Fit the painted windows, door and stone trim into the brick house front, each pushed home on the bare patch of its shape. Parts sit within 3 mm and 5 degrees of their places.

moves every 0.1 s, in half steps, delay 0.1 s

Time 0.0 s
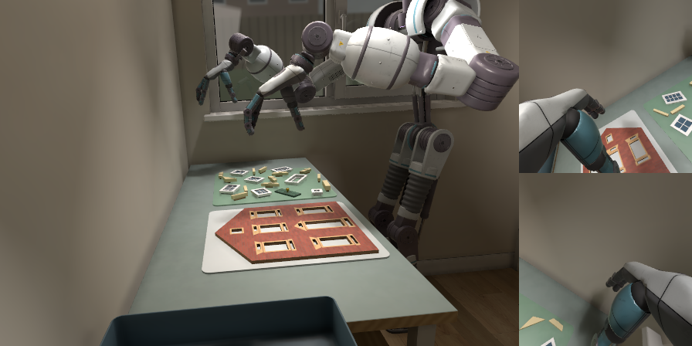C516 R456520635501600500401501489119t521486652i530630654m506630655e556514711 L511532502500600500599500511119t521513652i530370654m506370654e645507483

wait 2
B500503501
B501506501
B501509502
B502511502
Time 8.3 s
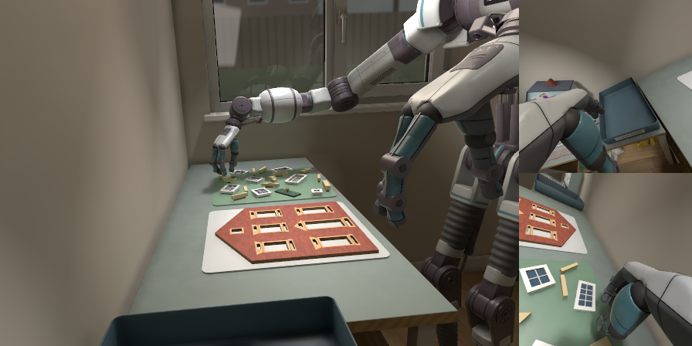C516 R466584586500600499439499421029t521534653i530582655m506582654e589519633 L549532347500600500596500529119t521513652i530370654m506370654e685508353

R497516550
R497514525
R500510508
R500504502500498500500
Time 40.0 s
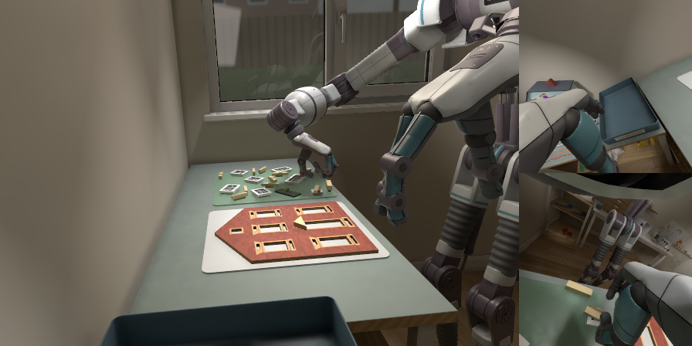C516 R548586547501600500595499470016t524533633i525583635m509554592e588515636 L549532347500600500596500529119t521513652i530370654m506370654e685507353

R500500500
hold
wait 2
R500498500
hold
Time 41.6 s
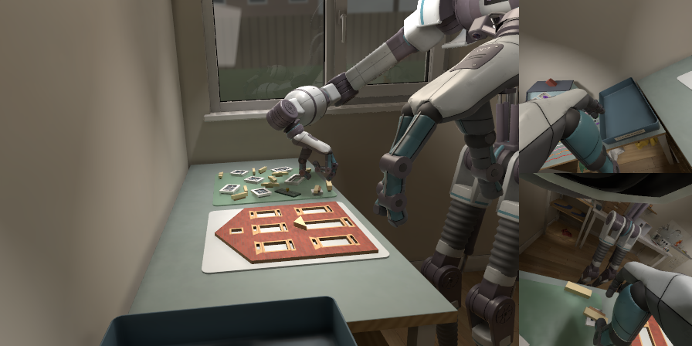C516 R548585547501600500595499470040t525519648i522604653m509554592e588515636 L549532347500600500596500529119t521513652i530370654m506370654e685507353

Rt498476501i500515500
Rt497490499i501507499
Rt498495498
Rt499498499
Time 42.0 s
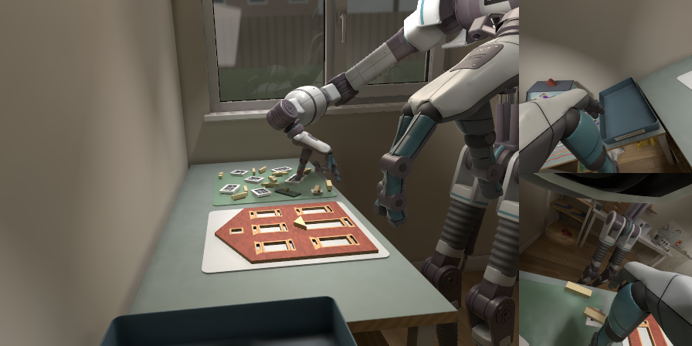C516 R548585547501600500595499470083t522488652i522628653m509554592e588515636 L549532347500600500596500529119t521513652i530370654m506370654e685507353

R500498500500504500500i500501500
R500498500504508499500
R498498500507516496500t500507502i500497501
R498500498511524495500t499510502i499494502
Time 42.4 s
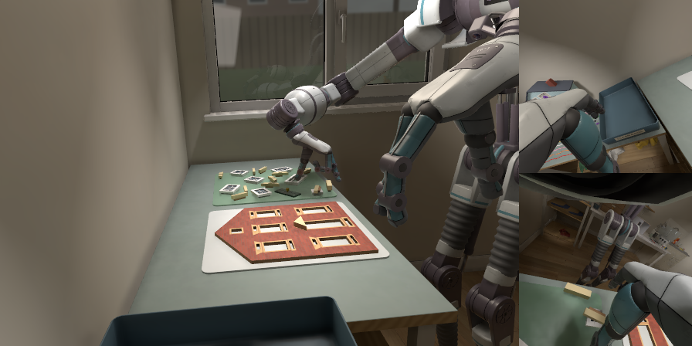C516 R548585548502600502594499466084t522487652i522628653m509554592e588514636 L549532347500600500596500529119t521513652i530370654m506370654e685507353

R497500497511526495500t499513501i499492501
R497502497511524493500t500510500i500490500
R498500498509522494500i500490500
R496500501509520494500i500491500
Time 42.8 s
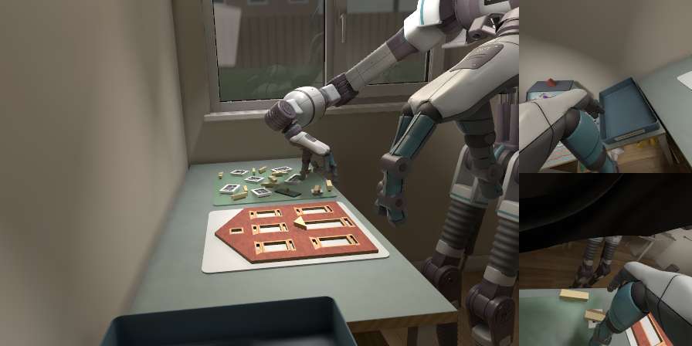C516 R548585547507599509587499450064t521501656i522617655m509554592e588515636 L549532347500600500596500529119t521513652i530370654m506370654e685507353

R496500501507520496500t500487498i500490500
R498502500507520494500t500494500i500499500
R498502500507520494500t500506500i500498500m500500499
R498500498507520494500t500500499i500499500m500500501
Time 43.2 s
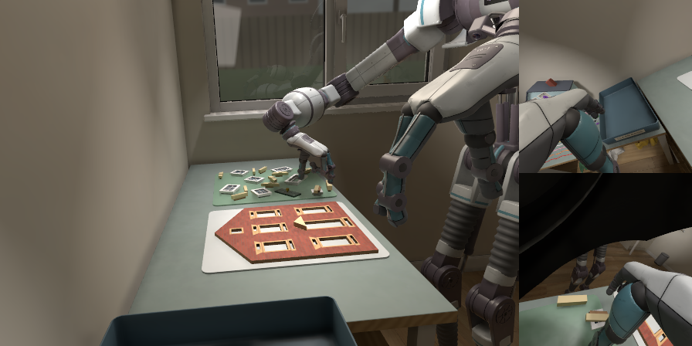C516 R548585548513598514579499438067t522495654i521609655m509554592e588516636 L549532347500600500596500529119t521513652i530370654m506370654e685507353

R498500498507520494500t500500499i500496500
R498500500508518492500t500500499i500496500m500500501
R496500501507518492500t500507500i500496500
R496500501507520492500t500510500
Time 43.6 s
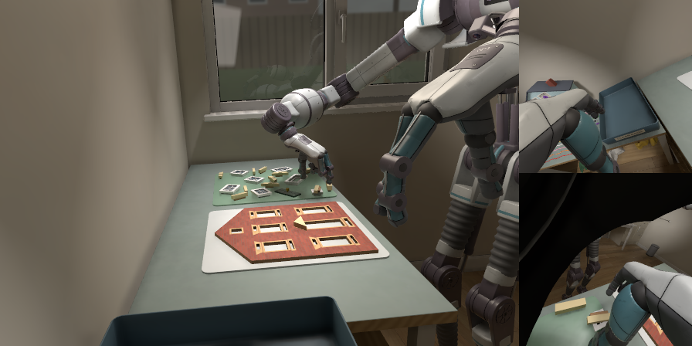C516 R548585548519597517570499428060t522499653i522605655m509554593e589516635 L549532347500600500596500529119t521513652i530370654m506370654e685507353

R496500501507520492500t500510500
R498500500507520492500t500501500i500499500
R498500500505520493500t500504500i500495500m500500498
R498502500505520493500i499500500m500501500
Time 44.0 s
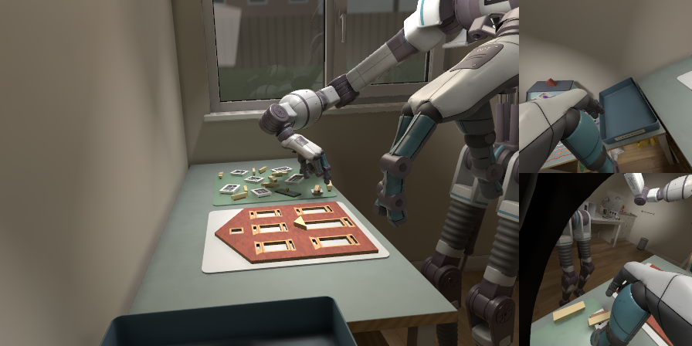C516 R547585548527595518558499419051t522507653i522603655m509554593e589516635 L549532347500600500596500529119t521513652i530370654m506370654e685507353

R496502501506520490500t500505500i500501500m500500501
R496502501506520490500m500500501
R496502501504520491500
R496500501504520491500
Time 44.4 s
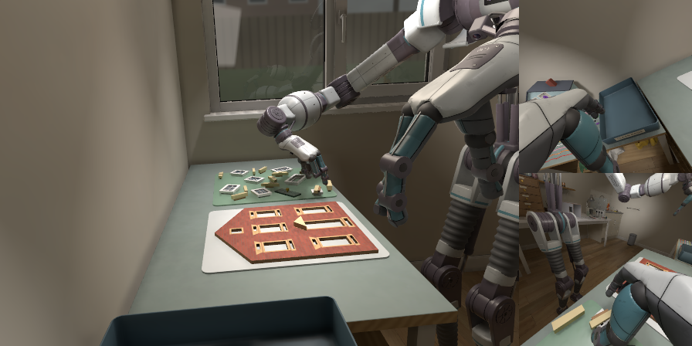C516 R547585548536592517546499411047t522512653i521603655m509554593e590517636 L549532347500600500596500529119t521513652i530370654m506370654e685507353

R497500503504518491500
R497500503502518491500
R498502502502520491500
R498502500502520491500e504494509
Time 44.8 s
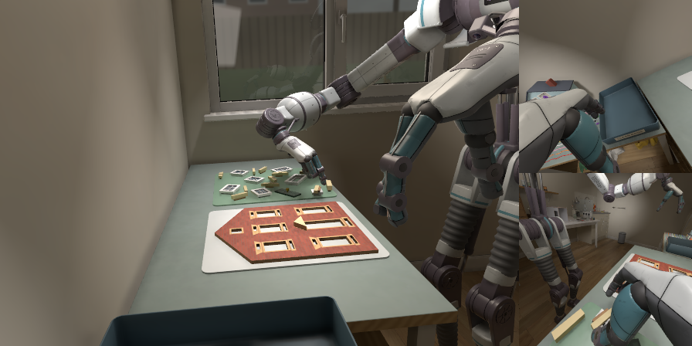C516 R547585548544589514534498406047t522512653i522603655m509554593e591517636 L549532347500600500596500529119t521513652i530370654m506370654e685507353

R498502500504520491500
R497502503502520491500
R498502502502520489500
R497502503502520489500
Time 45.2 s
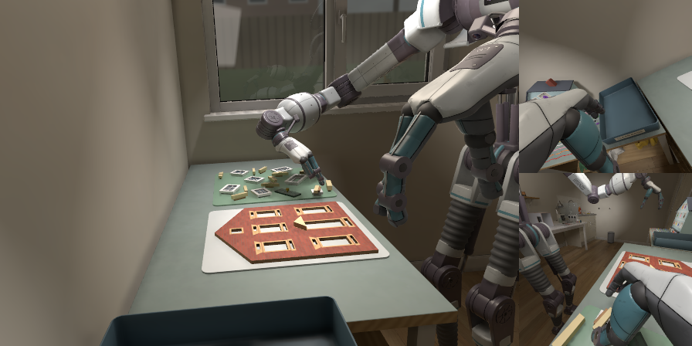C516 R546585548551585509520498402047t522512653i522603655m509554593e592516638 L549532347500600500596500529119t521513652i530370654m506370654e685507353

R496502501502520489500
R497502503500520492500
R498502502500520492500
R499502504500520490500
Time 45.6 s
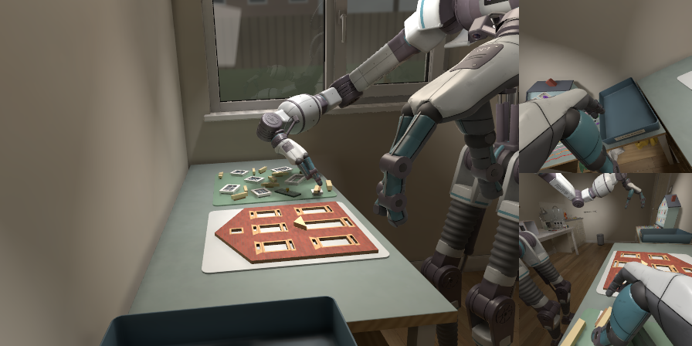C516 R546585548558582502506499400047t522512653i522603655m509554593e594517640 L549532347500600500596500529119t521513652i530370654m506370654e685507353

R498502502500518490500
R497504503500520490500
R497504503498520490500
R497504505498520490500
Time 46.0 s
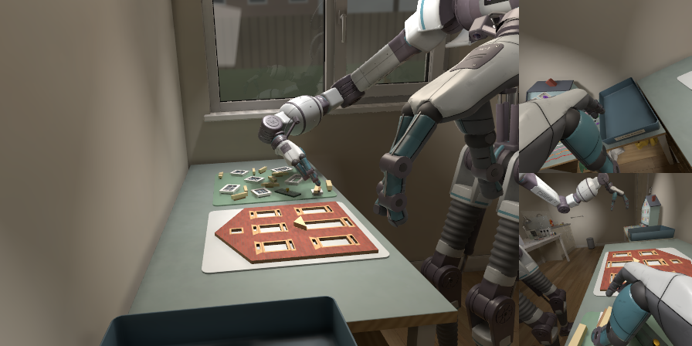C516 R546586548564577494492499400047t522512653i522603655m509554593e597517642 L549532347500600500596500529119t521513652i530370654m506370654e685507353

R499504504498520490500
R499506504497522488500
R498508502498520490500
R500510502498516492500
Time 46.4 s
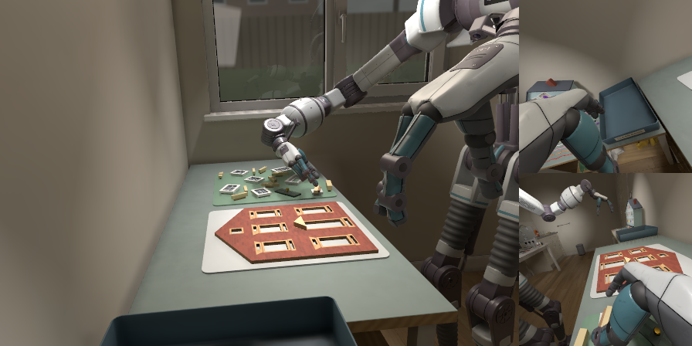C516 R546586549568572483477498403047t522512653i522603655m509554593e600517644 L549532347500600500596500529119t521513652i530370654m506370654e685507353

R500508502
hold
hold
hold
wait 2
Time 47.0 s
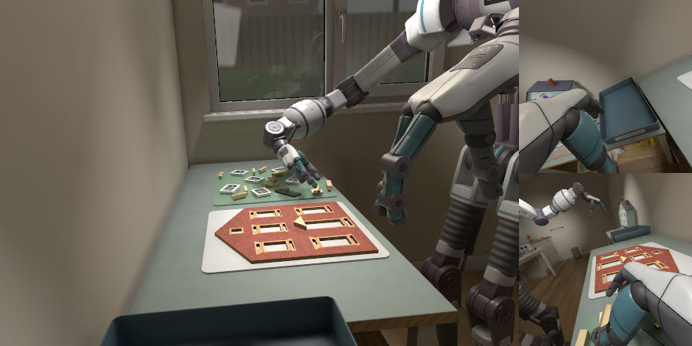C516 R546588549568570479472498404047t522512653i522603655m509554593e602518645 L549532347500600500596500529119t521513652i530370654m506370654e685507353

R500514498
R500528498502498500500
R502534498
R500526498
R500520500
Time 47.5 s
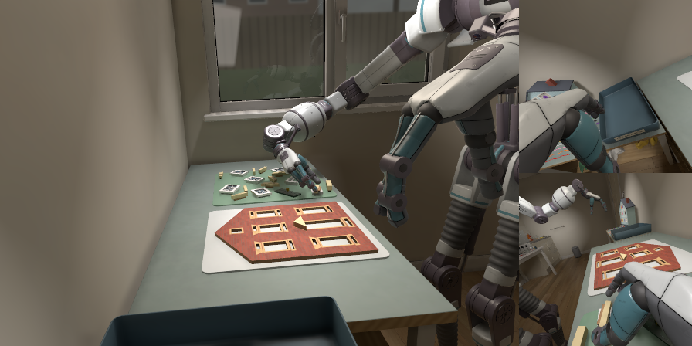C516 R546592548569570480473499404047t522512653i522603655m509554593e601520643 L549532347500600500596500529119t521513652i530370654m506370654e685507353

R500512500t500502500i500499500
R500508500t500505500i500495500
R500504500
Rt500505500i500495500
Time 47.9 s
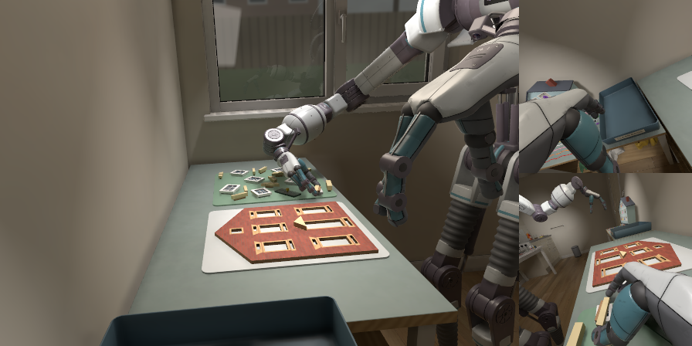C516 R546595548569570480473499404044t522514653i522602655m509554593e601521641 L549532347500600500596500529119t521513652i530370654m506370654e685507353

Rt500504500i500495500
Rt500504500i500495500
Rt500501500i500498500
Rt500504500i501496500m500500497
Rm500499496
Rt500506499i500495499
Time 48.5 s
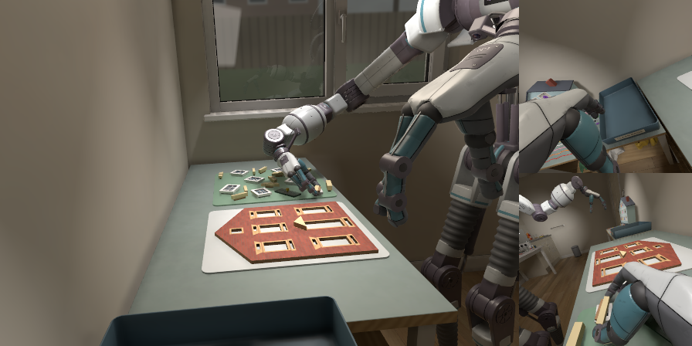C516 R546595548569570480473499404038t522517653i522597655m509554592e601521641 L549532347500600500596500529119t521513652i530370654m506370654e685507353

Rm500500496
Rm500500496
Rt500505500m500500496
hold
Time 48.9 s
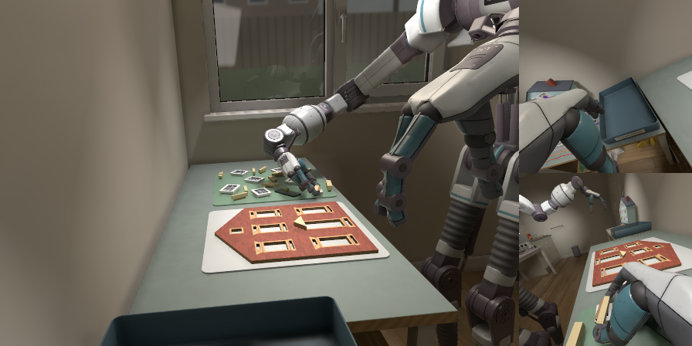C516 R546595548569570480473499404037t521518653i521596654m509554587e601521641 L549532347500600500596500529119t521513652i530370654m506370654e685507353

R500494500i501495500m500501497
R500486502500500502500
R502470510503498516500
R506460519506498529500e518444555
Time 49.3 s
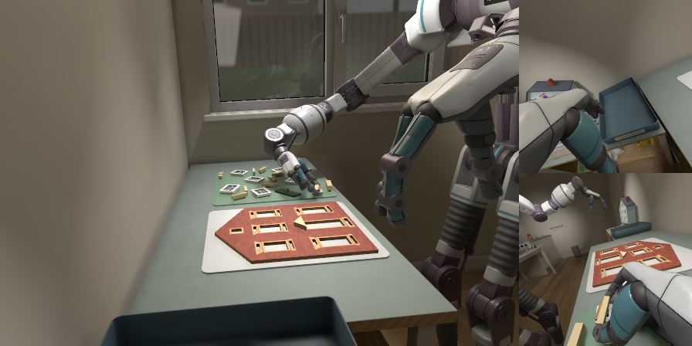C516 R546594548568570480473499404037t521518653i521597655m509555583e602521642 L549532347500600500596500529119t521513652i530370654m506370654e685507353

R507462523509498539500
R509476523509498539500
R511488520509498539500
R509492521509498539500
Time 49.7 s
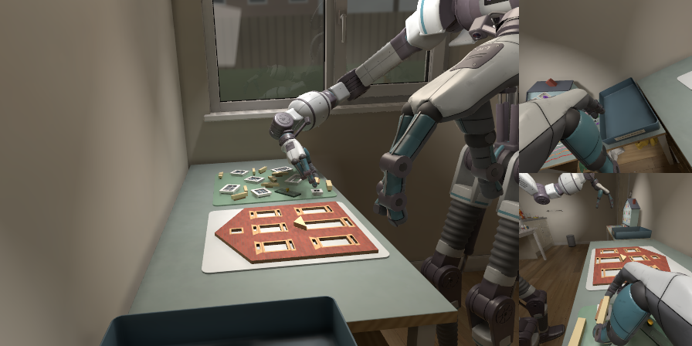C516 R546588553550586486475499403038t521518653i522596655m509555583e606509653 L549532347500600500596500529119t521513652i530370654m506370654e685507353

R509494521509498539500
R509496523508496537500
R511498522508496537500
R511500520507496539500
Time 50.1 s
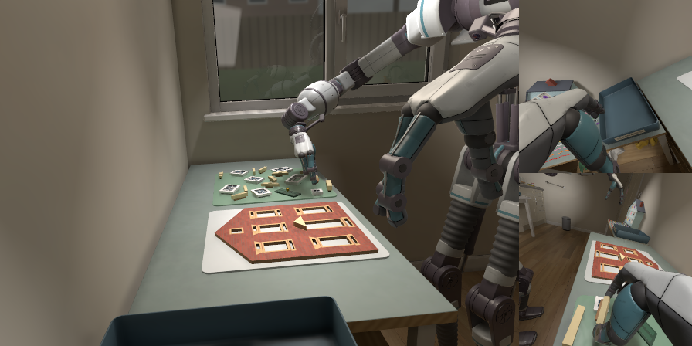C516 R547587557525597493477499403038t521518653i522596655m509555583e611498662 L549532347500600500596500529119t521513652i530370654m506370654e685507353

R511500520507498539500
R509500521507498539500
R509500523506498538500
R511500520506496538500
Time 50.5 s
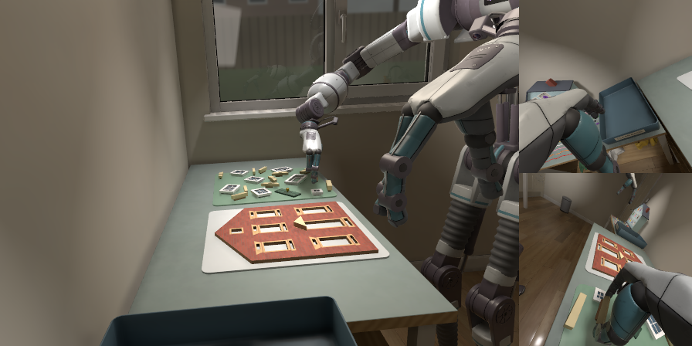C516 R548588562498600499479498402037t521518653i522596655m509555583e616486668 L549532347500600500596500529119t521513652i530370654m506370654e685507353

R511500520506496536500
R510502518505496534500
R508502517507498531500
R507502513506498529500
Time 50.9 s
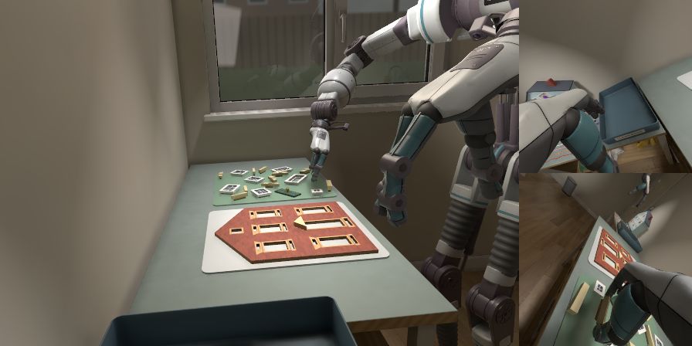C516 R548588567473596503482498402037t521518653i522596655m509555583e619476672 L549532347500600500596500529119t521513652i530370654m506370654e685507353

R505502513504498528500e518490508
R505504515504496528500e524500507
R505504515504496528500e535510509
R507506515504498528500e547526508
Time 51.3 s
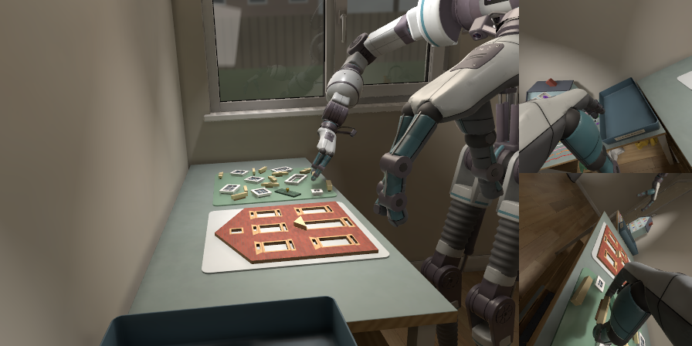C516 R549587570454589506484498401037t521518653i522596655m509555583e623474674 L549532347500600500596500529119t521513652i530370654m506370654e685507353

R503512516505498534500e571552507
R506524519506498538500e609586502
R506532517505498530500e603590494
R505534513503500516500e572568490
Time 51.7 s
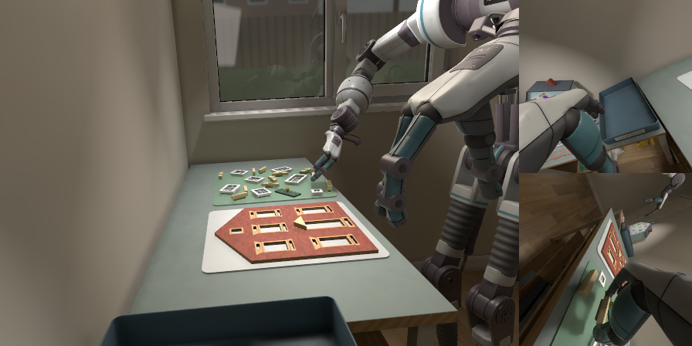C516 R549590573436576508486498401037t521518653i522596655m509555583e637484675 L549532346500600500596500529119t521513652i530370654m506370654e685507353

R497520503502500508500e530540489
R498512500e511516495
Re504504499
hold
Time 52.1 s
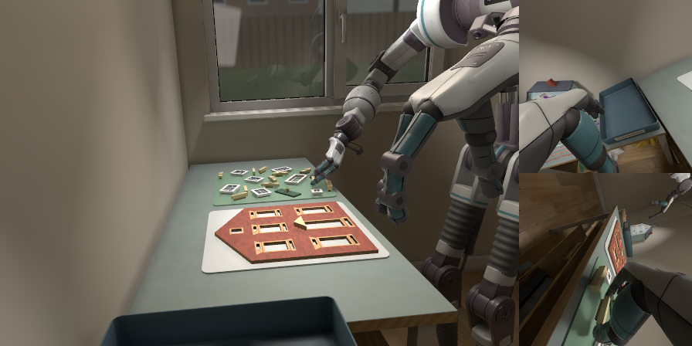C516 R549594575430571508486498401037t521518653i522596655m509555583e646493673 L549531347499600500596500529119t521513652i530370654m506370654e685507353

hold
hold
R495502503498500492500
R491504504498502484500
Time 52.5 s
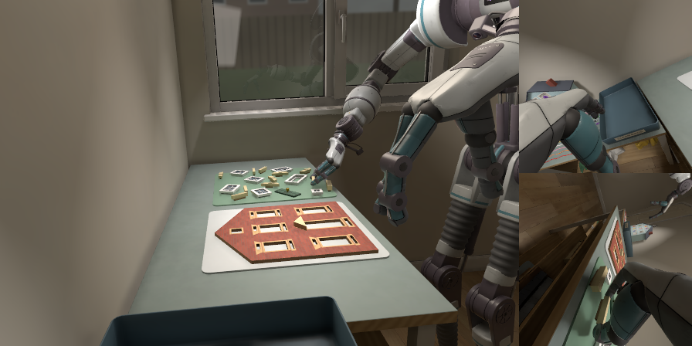C516 R550594575430571509486499401037t521518653i522596655m509555583e646493673 L549532347500600500596500529119t521513652i530370654m506370654e685507353

R491504504
R497508503
R502506502500500498500t501505500
R502502502
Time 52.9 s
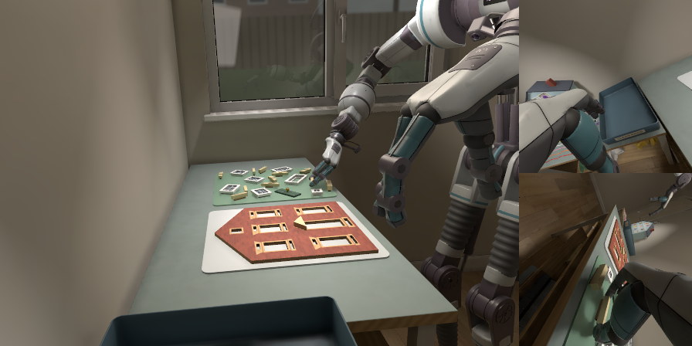C516 R548596575436576509485499401037t521518653i522596655m509555583e639488674 L549532347500600500596500529119t521513652i530370654m506370654e684507353

hold
Rt501504500i500496500
Rt500501500i500499500
Rt499500500i500501500
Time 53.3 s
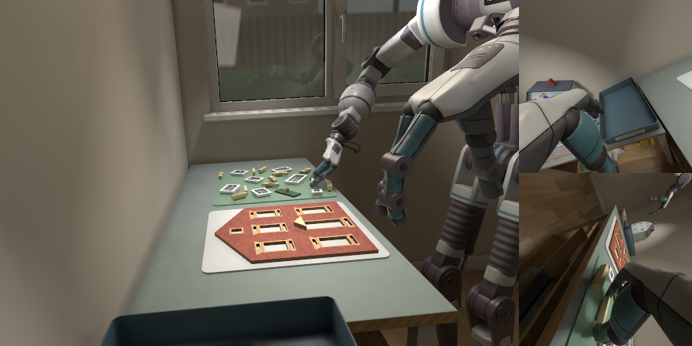C516 R549596576436576508485499401038t522518654i522597655m509555583e639488674 L549532347500600500596500529119t521513652i530370654m506370654e685507353

R500500500t499499500
Ri500501500
Rt500498500i500501500
Rt500496500i500503500
